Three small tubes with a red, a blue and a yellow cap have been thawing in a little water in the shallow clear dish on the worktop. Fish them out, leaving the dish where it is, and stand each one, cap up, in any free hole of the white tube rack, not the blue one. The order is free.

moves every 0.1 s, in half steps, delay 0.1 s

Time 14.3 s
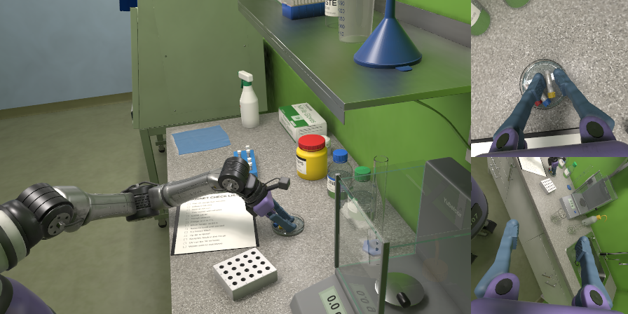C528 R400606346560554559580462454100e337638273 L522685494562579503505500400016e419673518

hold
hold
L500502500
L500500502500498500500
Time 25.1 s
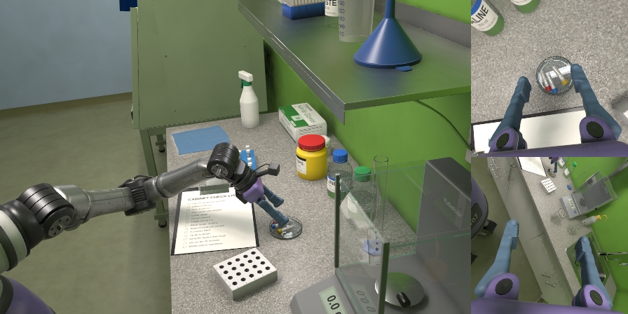C528 R400606346560554559580462454100e337639273 L516675496562579503505500400072e417669521

hold
hold
hold
L501506494500486500460
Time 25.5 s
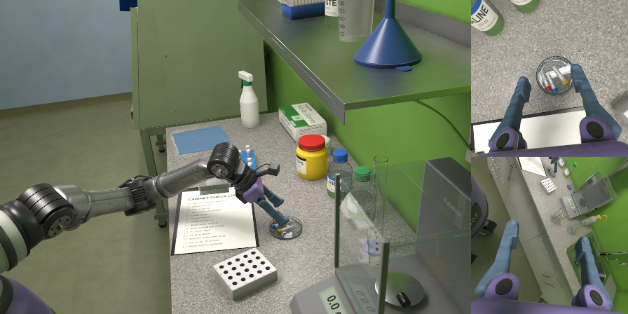C528 R400606346560554559580462454100e337639273 L516675496562579503505500400072e416669521

L499512488500472500460
L499514484500468500460
L497514486500468500500
L497514488500470500460
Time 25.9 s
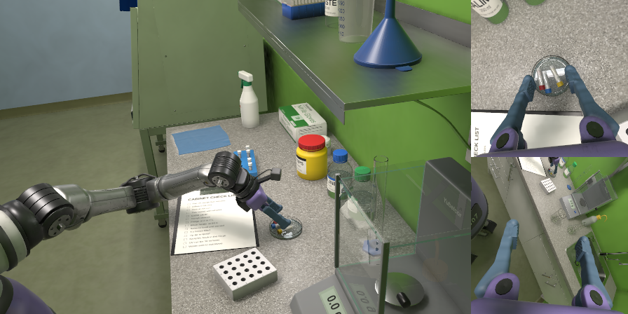C528 R400606346560554559580462454100e337639273 L516678493560579515524500403040e419668520

L499512490500474500500
L499512490500478500500
L499512492500482500500
L502514496500490500500
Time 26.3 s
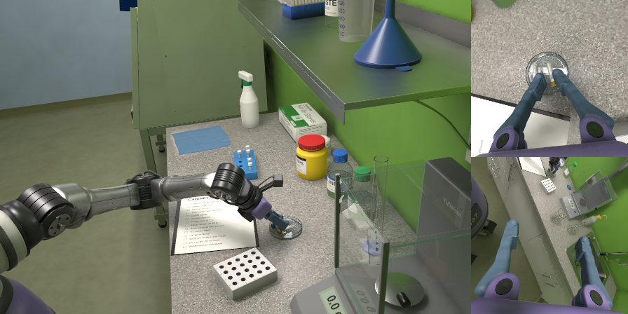C528 R400606346560554559580462454100e337639273 L516680491556578526542500409013e423665520

L504518500
L498514500
L492506497
L498502500
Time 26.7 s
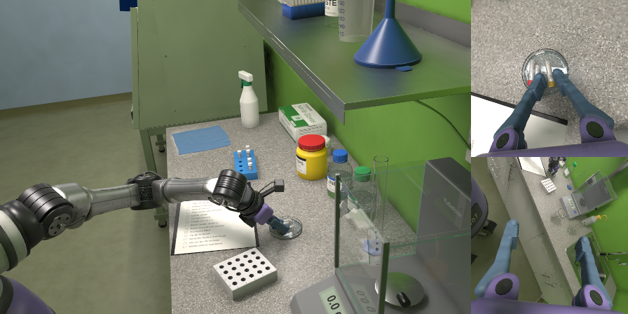C528 R401606346560554559580462454100e337639273 L516683491555579528545500411013e423665519

L506504503
L502504500
L494502497
L494502497
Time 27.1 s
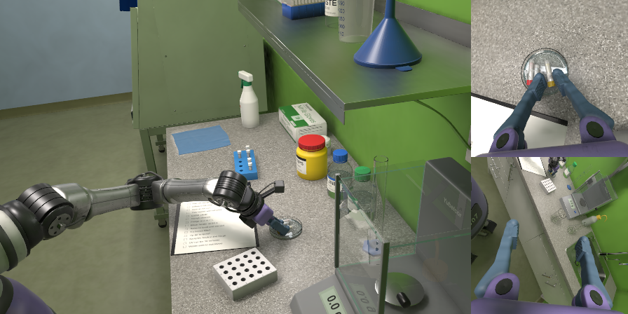C528 R401606346560554559580462454100e337639273 L516684491555579528545500411013e423666519

L502504500
L504506502
L502506502
L500504500
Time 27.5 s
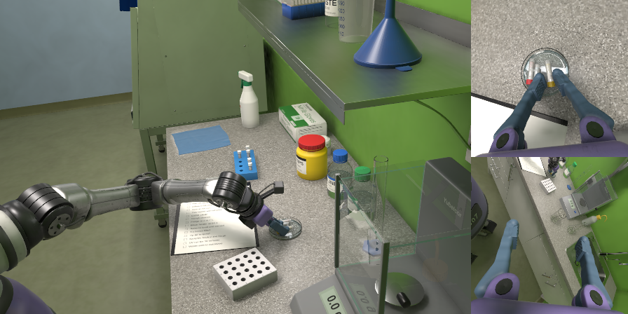C528 R400606346560554559580462454100e337639273 L516685491555578528545500411013e423666519

hold
hold
hold
hold
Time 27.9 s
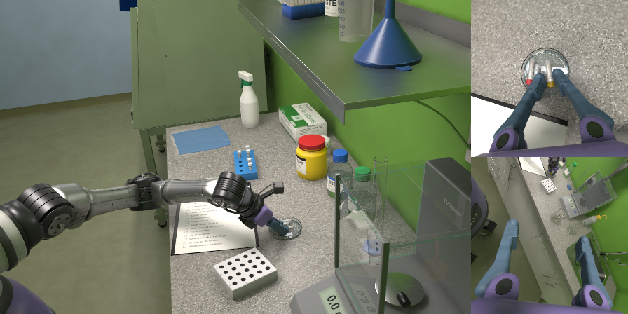C528 R400606346560554559580462454100e337639273 L516685491555578528545500411013e423666519

hold
hold
L500500500
L500496500e502490502
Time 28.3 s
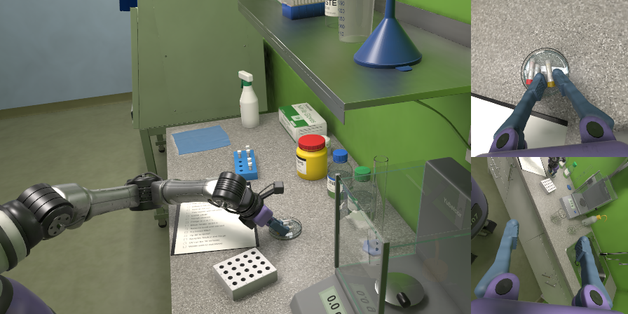C528 R400606346560554559580462454100e337639273 L516685491555578528545500411013e423666519

L498496498
L496496498
hold
L500500500
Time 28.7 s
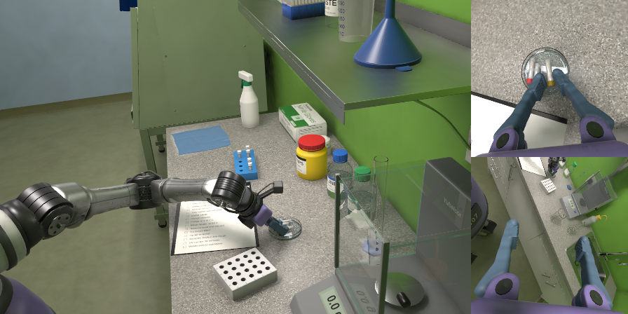C528 R400606346560554559580462454100e337638273 L515684490555579528545500411013e423665520

L500504500
L500508500
hold
hold
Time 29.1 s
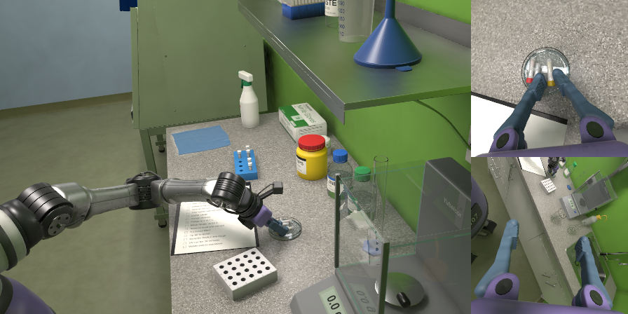C528 R400606346560554559580462454100e337638273 L515685490555578528545500411013e422665520

hold
hold
hold
hold
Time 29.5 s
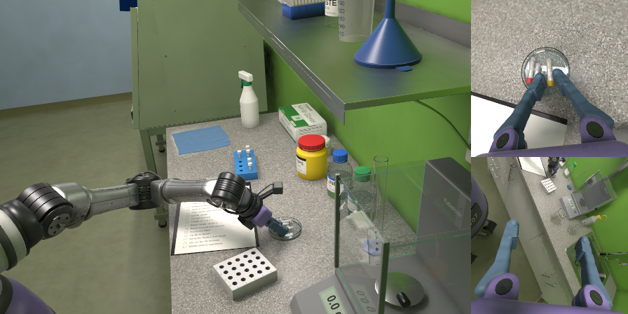C528 R400606346560554559580462454100e337638273 L515685490555578528545500411013e422665520

hold
L500502500500500502497
hold
hold
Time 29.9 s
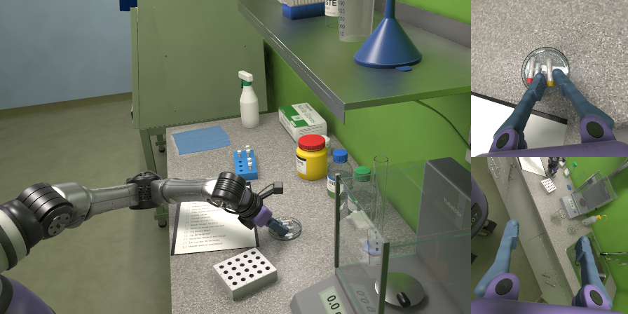C528 R400606346560554559580462454100e337638273 L515685490555579528545500411013e423665520

hold
hold
hold
hold
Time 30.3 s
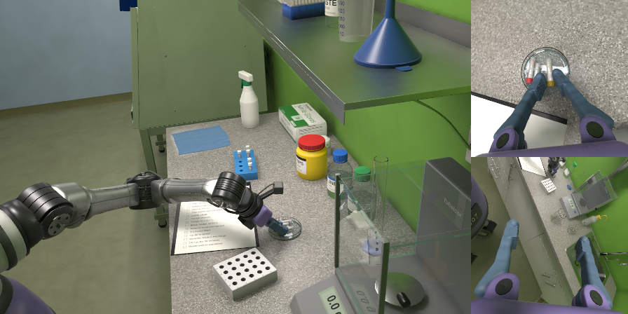C528 R400606346560554559580462454100e337638273 L515685490555579528545500411012e423665520

hold
L498492500494492501500
L498478498487486505500
L499464494483480508500
